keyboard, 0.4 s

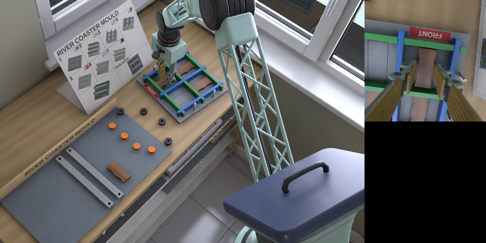R 58 1444 1189, 0 100 0, -66 0 75, 39. Camera 2289, 8 83 56, 100 -9 0

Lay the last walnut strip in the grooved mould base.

> z10
